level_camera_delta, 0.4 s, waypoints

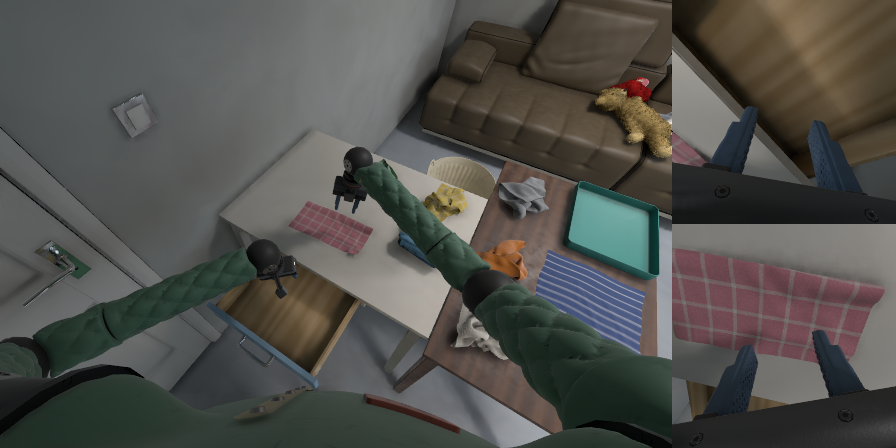R 34 807 664, -16 99 -4, 98 15 -15, 51. L -159 859 424, 13 97 21, -98 16 -12, 46. Base. Head 6 53. Camera 1689, 0 81 59, 100 0 0

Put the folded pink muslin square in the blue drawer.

R476537537483534490500 L576491634501548513503 B500500500
